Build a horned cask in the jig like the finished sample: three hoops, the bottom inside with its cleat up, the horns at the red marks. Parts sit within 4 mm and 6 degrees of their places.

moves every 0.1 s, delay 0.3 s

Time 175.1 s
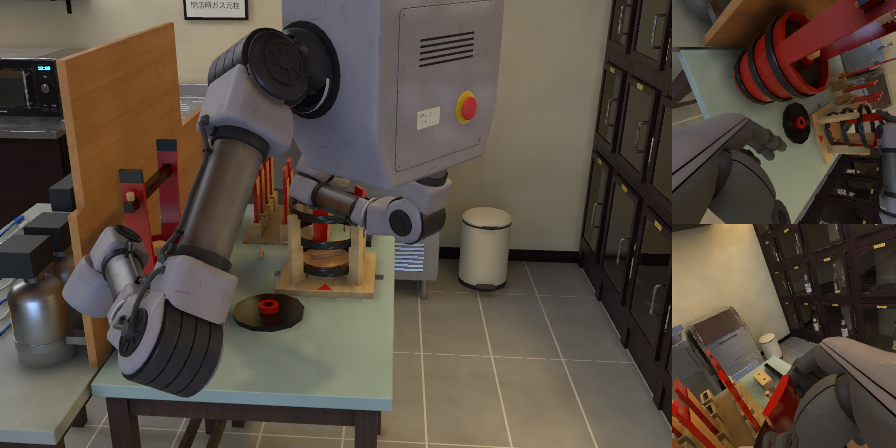C521 R490643678457559568585502553032t514523624i522567625m505573626r488543556l472540551e540625570 L445638522586508550542433439096t515512623i526395624m505394625r484394622l460398603e459604414

R499501502500500499500
R498503503499500498500
R497503504498501497500
R497503504498501497500
R498504504498500497500
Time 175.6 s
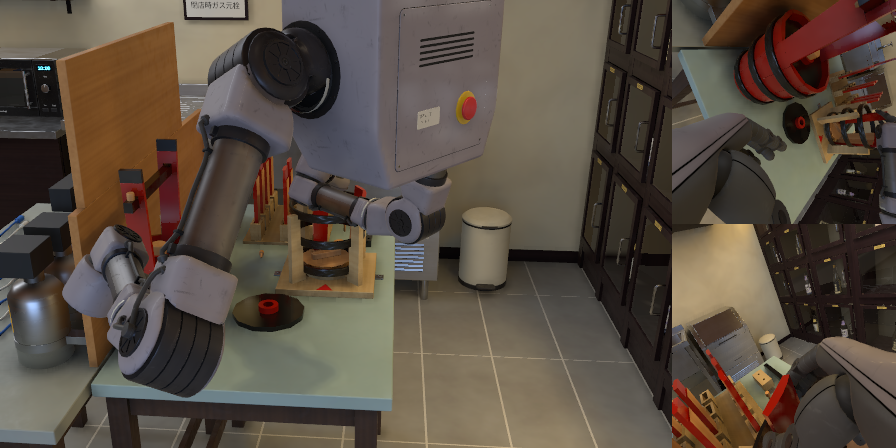C521 R490643678457560568585501553032t514523624i522567625m505574626r488543556l472540551e540625570 L445638522586508550542433439096t515512623i526395624m505394625r484394622l460398603e459604414

R498504504498500497500
R498503505498500498500
R497502505497500498500t502518495i500497499
R498501505497500498500
R498500505497500498500
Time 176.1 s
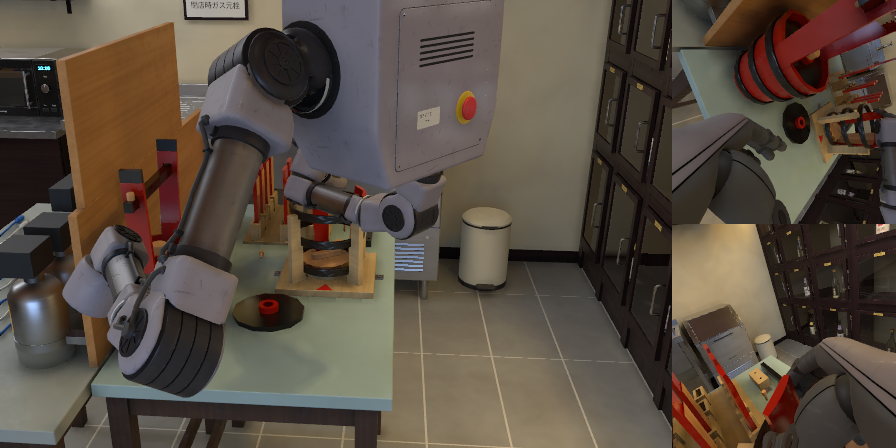C521 R488646680461565566585498552032t514523624i522567625m505574626r488543556l472540551e537624573 L445638522586508550542433439096t515512623i526395624m505394625r484394622l460398603e459604414

R498501505496500498500
R497501505496500499500
R497501505497500499500
R498500505497500498500
R498500504497500498500
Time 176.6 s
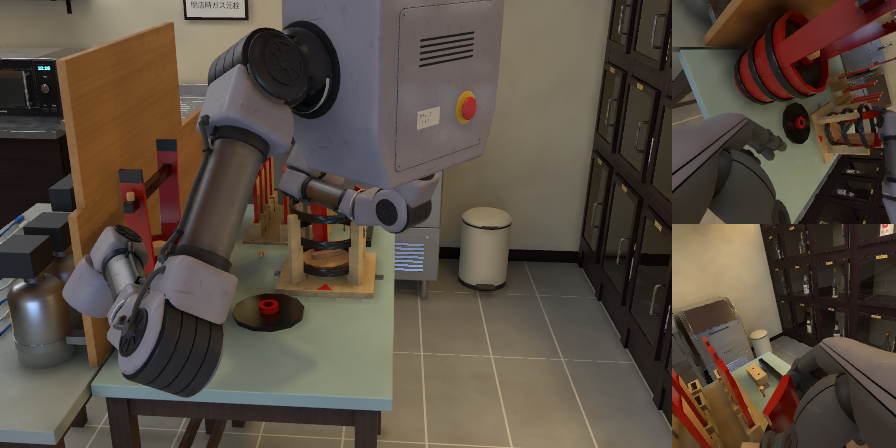C521 R487646683463570562585499552032t515523624i522567624m505573626r488543556l472540551e534622577 L445638522586508550542433439096t515512623i526395624m505394625r484394622l460398603e459604414

R498501504498500499500
R498501504498500499500
R499501504497500499500
R498501505497500499500
R498501504497500499500
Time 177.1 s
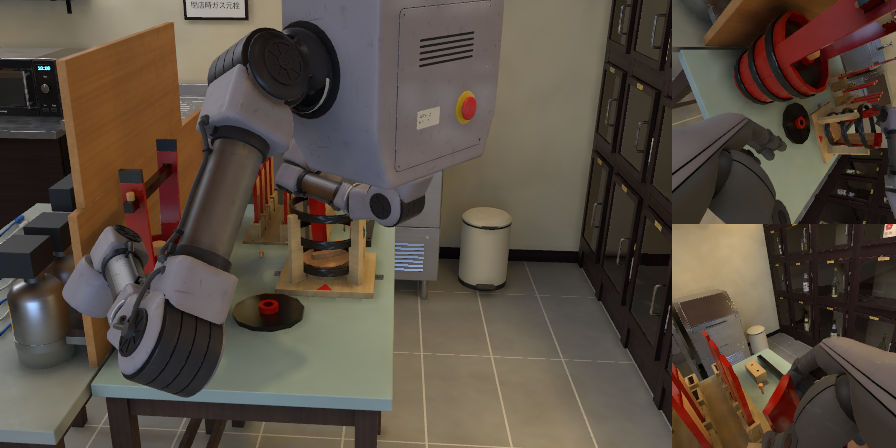C521 R486647685465574558585499552032t515523624i522567624m505573626r488543556l472540551e531621580 L445638522586508550542433439096t515512623i526395624m505394625r484394622l460398603e459604414

hold
hold
R500500500t500518496i501498500m500485495
hold
Rt500514497i501498500m500489496
Rt500505499i500499500m500496499
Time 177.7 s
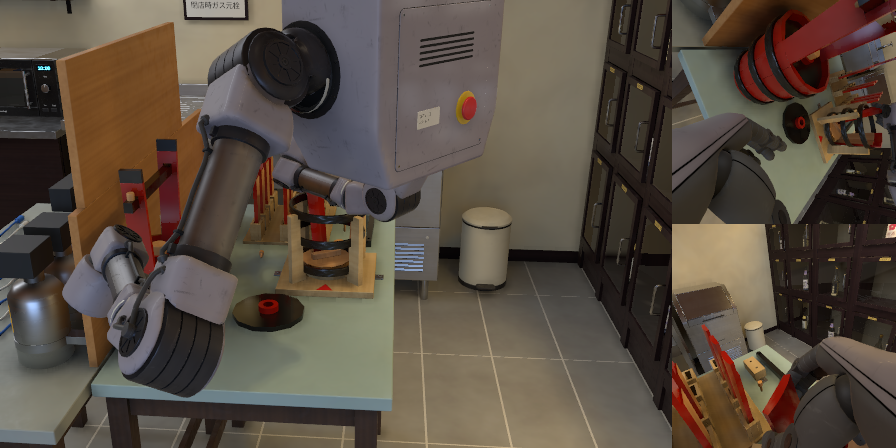C521 R485647687467577555585500552032t515523624i522567624m505573626r488543556l472540551e529619583 L445638522586508550542433439096t515512623i526395624m505394625r484394622l460398603e459604414

R500499500t501500500i500500499m500501500
Rt500499500i500501500
R500498500m500501500
Rt500500499i500502500m500501500
R500498500t500498500i500503500m500503500
Rt500493500i501508501m500506500r500499503l500499502
R501497500t500490501i501512501m500508500r500498506l501498505
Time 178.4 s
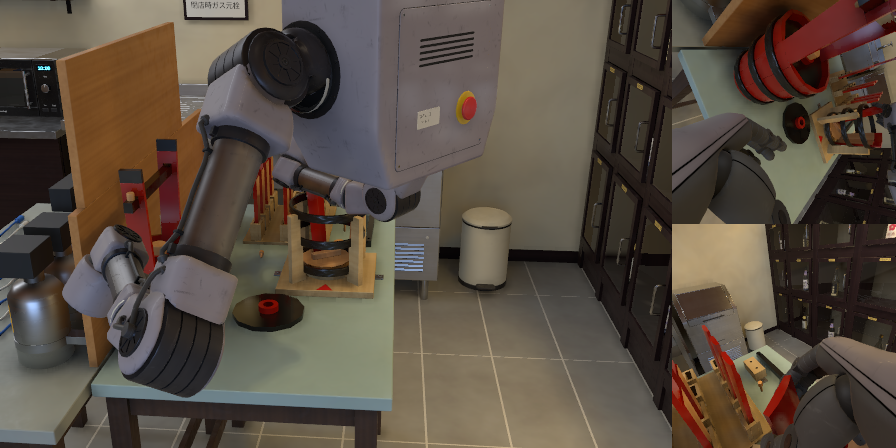C521 R485647687467577555585500552036t515521624i522568625m505575626r488543556l472540551e529619583 L445638522586508550542433439096t515512623i526395624m505394625r484394622l460398603e459604414

R503492496t500489501i501513501m500508500r500497507l501498506
R505487491t500493500i501509500r500499506l500499505
R505486489m500502500r500500504l500500504
R506484490r500500503
R505483493499499500500
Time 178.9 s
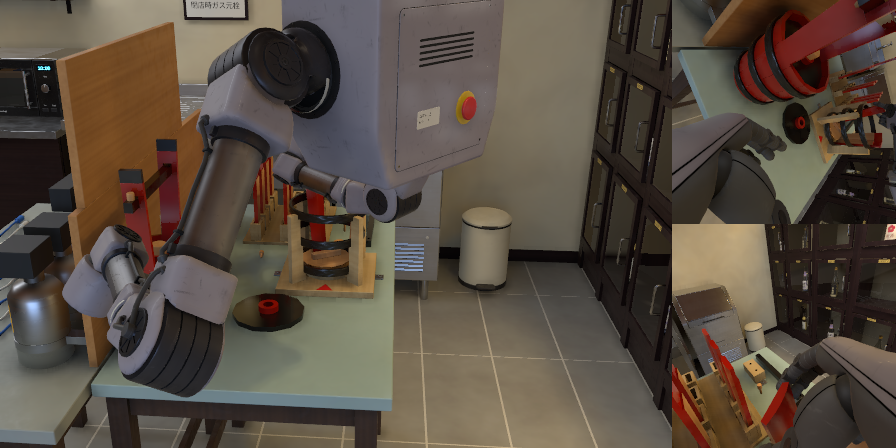C521 R486644686467577555585500552058t515510625i524582626m505585626r489540562l473538556e529619583 L445638522586508550542433439096t515512623i526395624m505394625r484394622l460398603e459604414

R504483495499497499500
R502487500496491499500
R500493503493486498500
R500495505493484497500
R500496504493483497500
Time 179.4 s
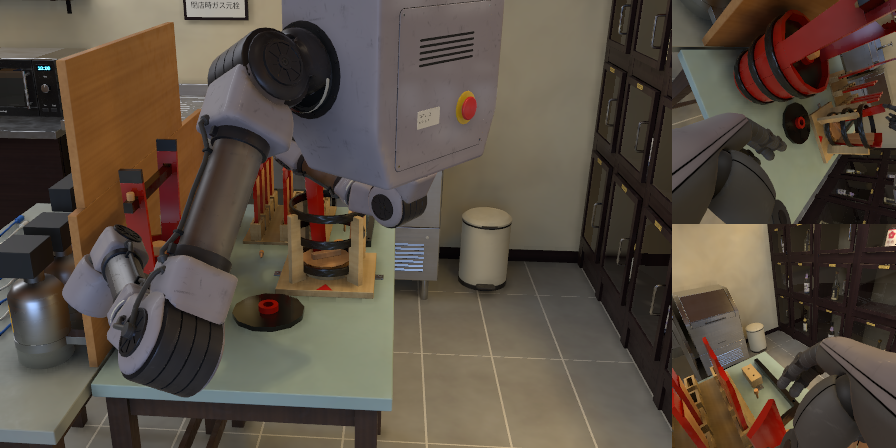C521 R488635681465578552583500556062t515509624i524585625m505586626r489540566l473538559e532621580 L445638522586508550542433439096t515512623i526395624m505394625r484394622l460398603e459604414

R500496504493483497500
R499496505493483497500
R499496506493483496500
R499497505493483495500
R498497505494484495500
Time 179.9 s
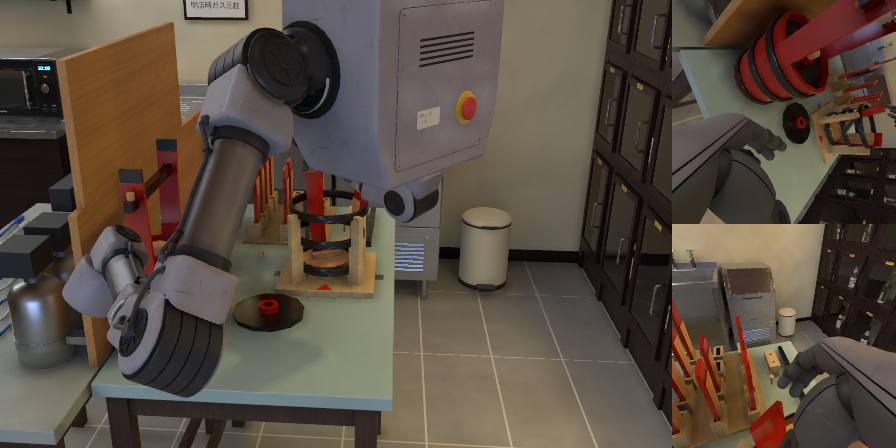C521 R488633683457586529562505578062t515508624i524585625m505586626r489540566l473538559e538620586 L445638522586508550542433439096t515512623i526395624m505394625r484394622l460398603e459604414

R498497505494483495500
R498497505494483494500
R498497506495484494500
R497498505495484494500
R498498505495483493500
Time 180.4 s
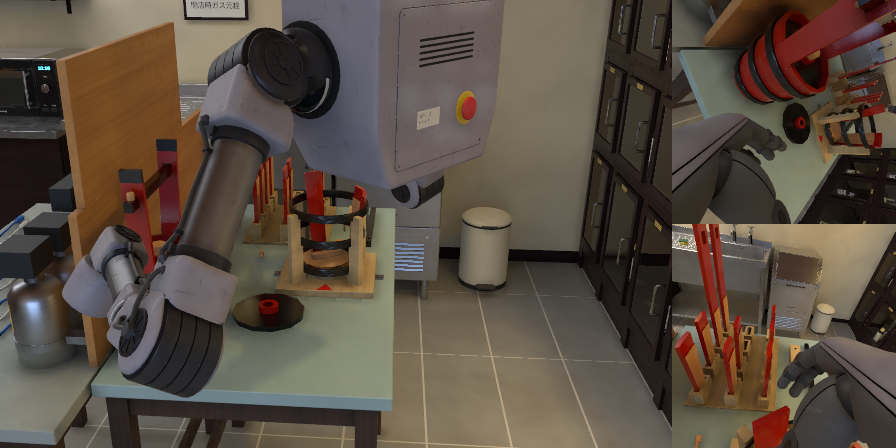C521 R487632685460592504534511593062t515508624i524585625m505586626r489540566l473538559e542616596 L445638522586508550542433439096t515512623i526395624m505394625r484394622l460398603e459604414

R498498505496483493500
R497498505497483493500
R496499504498484493500
R496499504498484493500
R496499505498483492500
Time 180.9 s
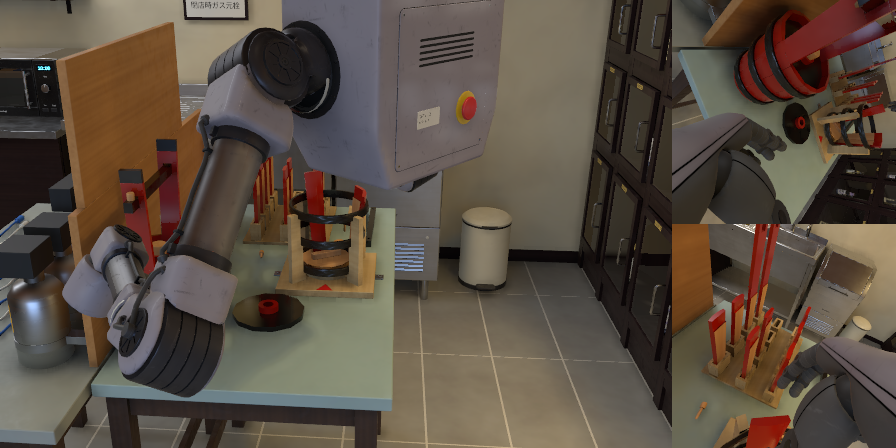C521 R486631687475596485505517599062t515508624i524585625m505586626r489540566l473538559e540610604 L445638522586508550542433439096t515512623i526395624m505394625r484394622l460398603e459604414

R497500505499483492500
R497501503499483492500
R497502502499484492500
R497502501500487494500
R498502501501489495500
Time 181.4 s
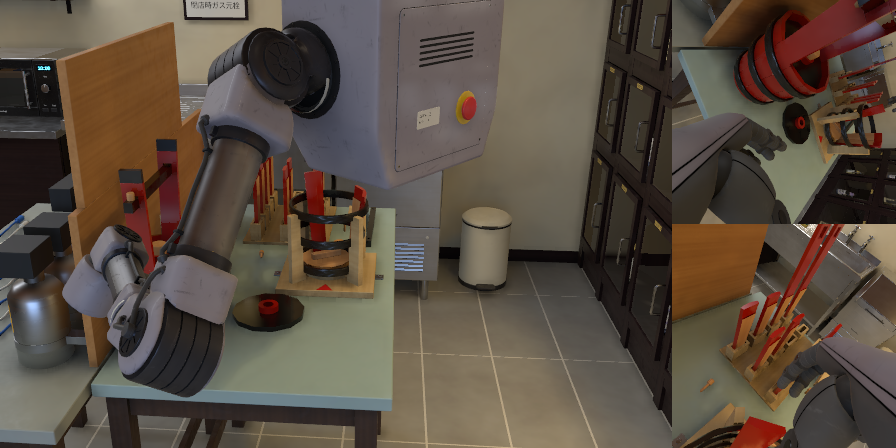C521 R485631689495597477476521595062t515508624i524585625m505586626r489540566l473538559e534604610 L445638522586508550542433439096t515512623i526395624m505394625r484394622l460398603e459604414

R500502500
hold
R500500500500500500500
hold
R500501499t500503500i500498500m500498499
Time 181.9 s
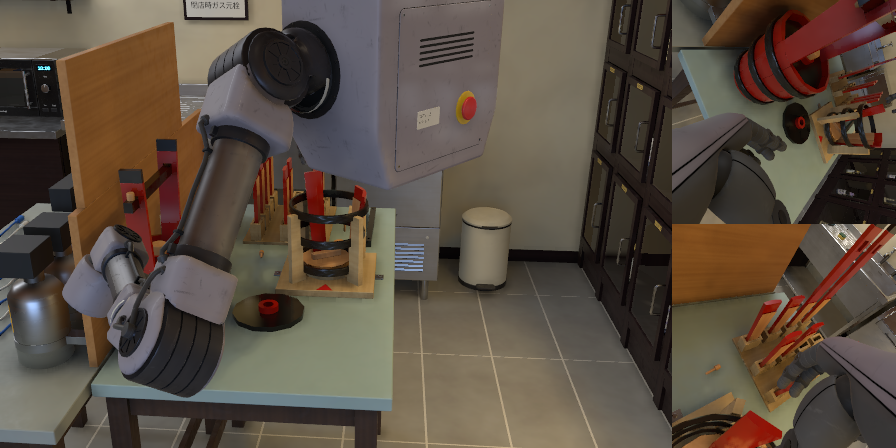C521 R485632689508597478460524589062t515508624i524585625m505586626r489540566l473538559e530601611 L445638522586508550542433439096t515512623i526395624m505394625r484394622l460398603e459604414

R500505497502500500500t500506500i500495500m500495499
R500510494504501500500m500495500
R500513493504501500500t500505500i500495500m500495500
R501513494t500504500i500495500m500495500
R502513497501500500500t500504500i500495500m500495500
R501512498501500500500t500504500i500495500m500495500
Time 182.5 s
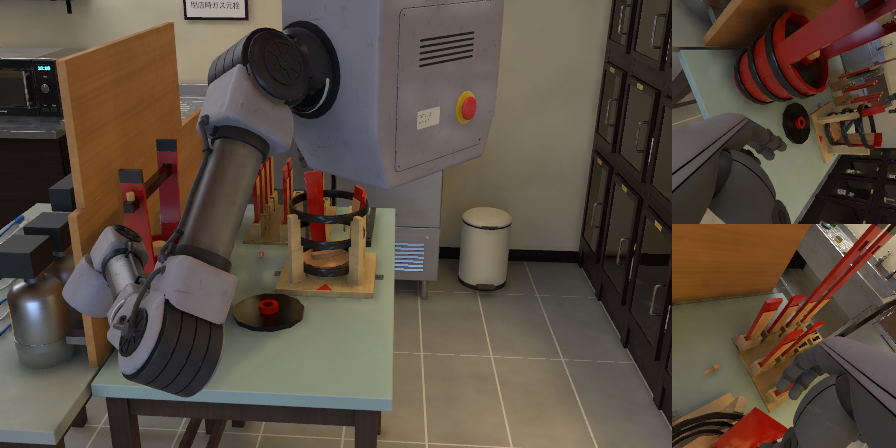C521 R485635688508598481461521590052t515514624i524580625m505581625r489540566l473538559e531603609 L445638522586508550542433439096t515512623i526395624m505394625r484394622l460398603e459604414

R501508499t500504500i500495500m500495500
R500503499i500495500m500495500
Rt500504500i500495500m500495500
Ri500495500m500495500
R500500500t500504500i500495500m500495500
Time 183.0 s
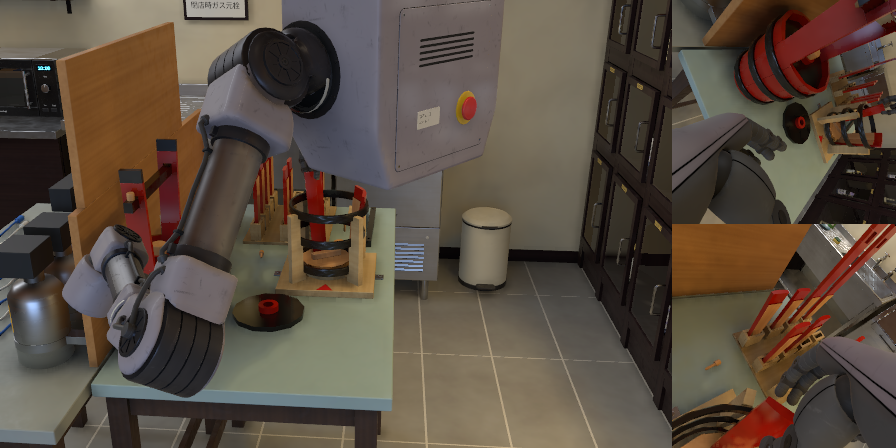C521 R485640686508598483461519590039t515519624i523573625m505573625r489540566l473538559e533607606 L445638522586509550542433439096t515512623i526395624m505394625r484394622l460398603e459604414

Rt500504500i500495500m500495500
Rt500504500i500495500m500495500
Rt500504500i500495500m500495500
Rt500504500i500495500m500495500
Rt500504500i500495500m500495500
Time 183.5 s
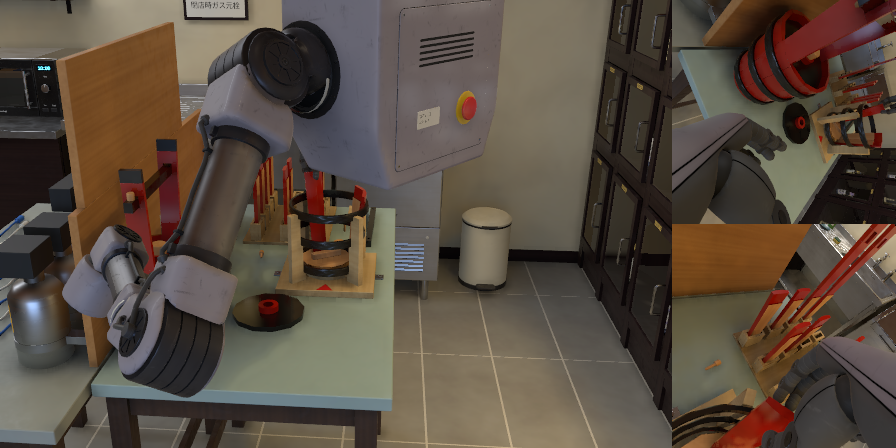C521 R485640686508598483461519590026t515524624i522565625m505566625r489540566l473538559e533607606 L445638522586508550542433439096t515512623i526395624m505394625r484394622l460398603e459604414

Rt500504500i500495500m500495500
Rt499504500i499495500m500495500
Rt499504500i499495500m500495500
Rt500505500i499494500m500495500
Rt500505500m500495500
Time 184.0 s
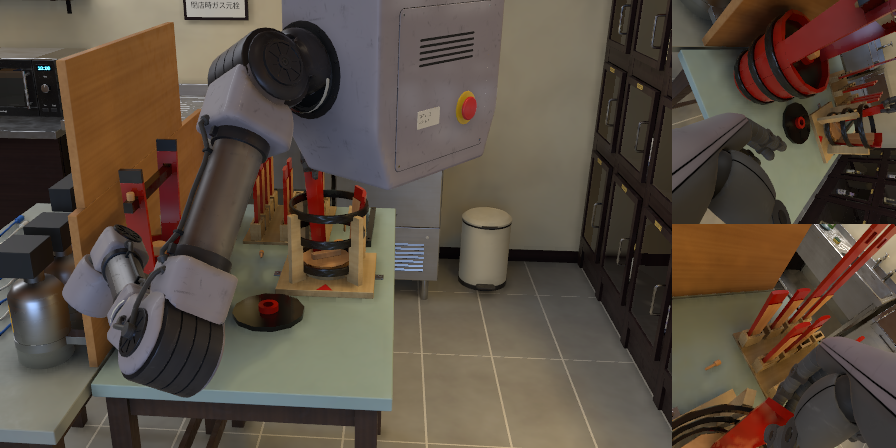C521 R485640686508598483461519590013t516530624i521558625m505558625r489540566l473538559e533607606 L445638522586508550542433439096t515512623i526395624m505394625r484394622l460398603e459604414

Rt501511496i500494497m500495497r500500499
Rt503526489i499488494m500489493r500500497l500500498
Rt505539480i499481490m500483489
Rr500500497l500500497
Rt505537481i498479490m500482490r500500497
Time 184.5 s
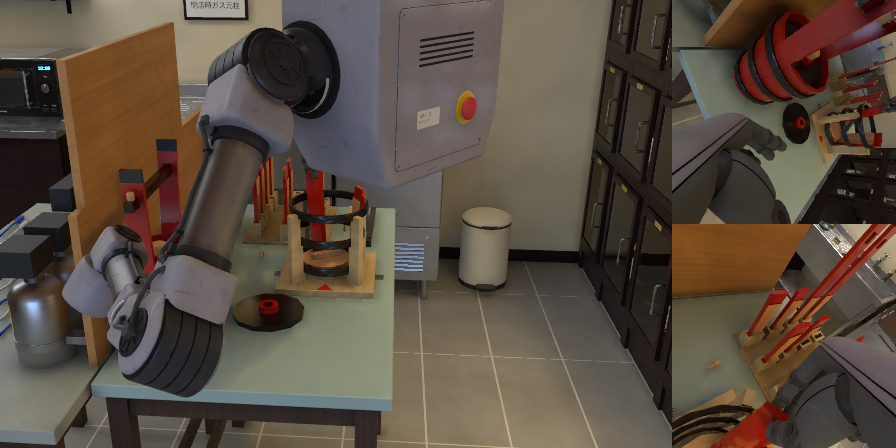C521 R485640686508598483461519590006t515533624i521553626m505554625r489540565l473538559e533607606 L445638522586508550542433439096t515512623i526395624m505394625r484394622l460398603e459604414

R501497499500499500500m500482489l500500498
R502494497500497501500r500500497l500500498
R501494496500495501500r500501497l500500498
R501497497500494501500
R500499498500493501500r500501498l500501498
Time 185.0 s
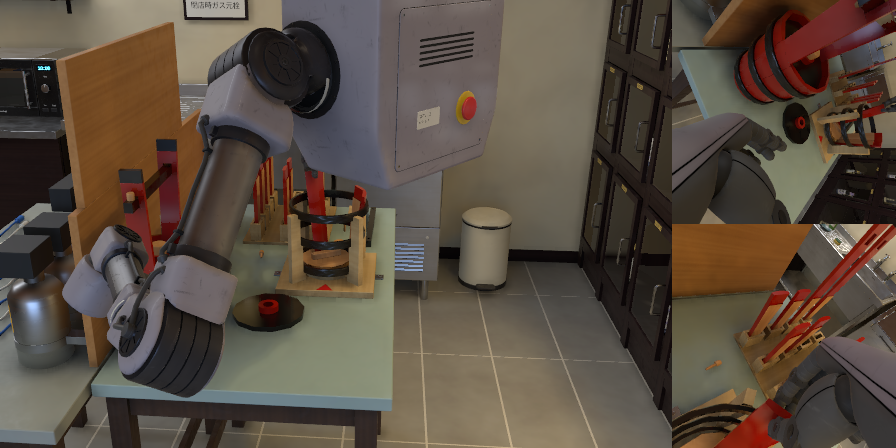C521 R485639686508598483460519590003t514535624i521554625m505554625r489540561l473538556e533607606 L445638522586508550542433439096t515512623i526395624m505394625r484394622l460398603e459604414

R500500499500492501500
R499500499500492501500r500501498l500501498
R500500498500493501500
R500500498501493501500
R500500498501493501500r500501499l500501499
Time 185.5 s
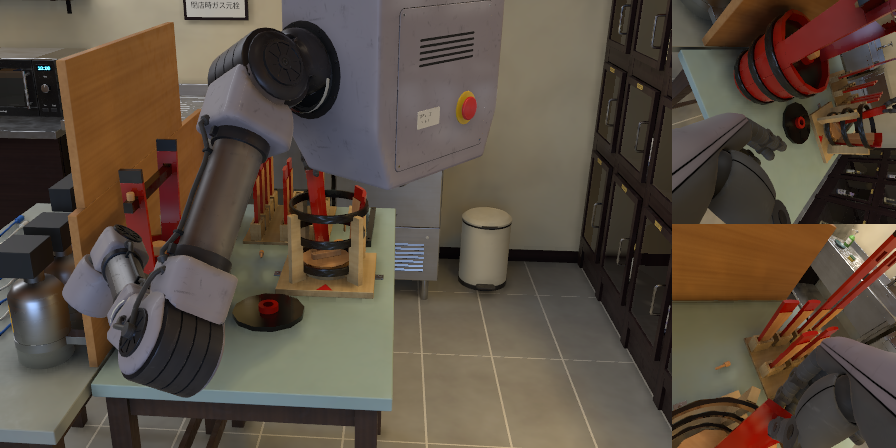C521 R485638685508598485448518584003t514535624i521554625m505554625r488541557l473539553e536608606 L445638522586508550542433439096t515512623i526395624m505394625r484394622l460398603e459604414

R500500498500492501500
R500499498500492501500
R500499498500493501500
R500500498500493501500
R500500499500492501500
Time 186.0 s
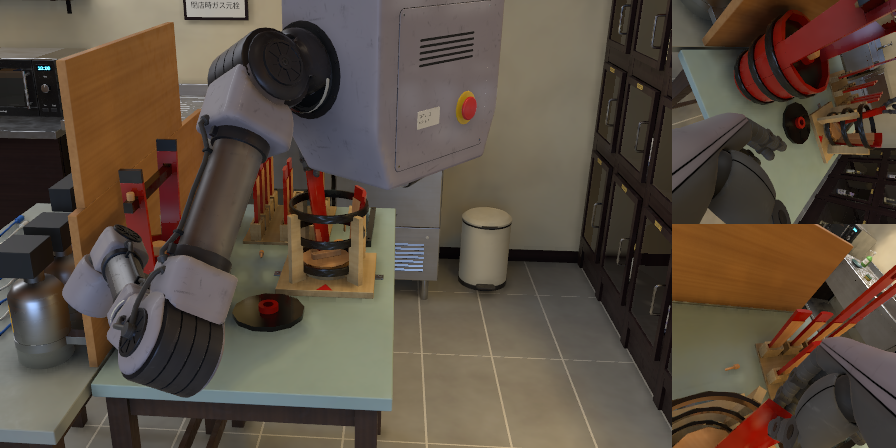C521 R485638684509599487436516576003t514535624i521554625m505554625r488543556l472540551e539608606 L445638522586508550542433439096t515512623i526395624m505394625r484394622l460398603e459604414

R500499499500492501500
R499499498500492502500
R499500498500493502500
R500500498500493501500
R500500498500493501500
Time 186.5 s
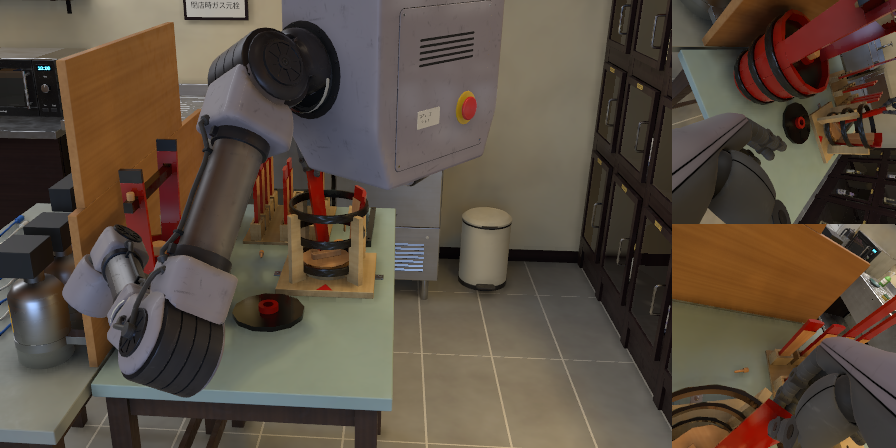C521 R485638683509599488426514566003t514535624i521554625m505554625r488543555l472540551e541608607 L445638522586508550542433439096t515512623i526395624m505394625r484394622l460398603e459604414

R500500498501492501500
R500500498501492501500
R500500498500492501500
R500500498500493501500
R500499498500493501500
